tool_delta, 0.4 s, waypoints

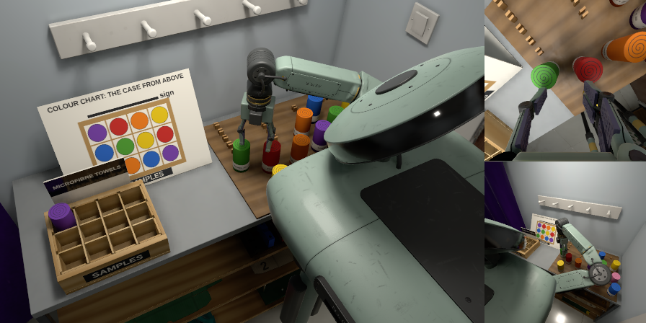R 55 770 806, -1 100 0, 98 1 -18, 64. Base. Camera 1709, 2 73 69, 100 -2 0

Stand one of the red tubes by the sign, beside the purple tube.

R533545503499500512500
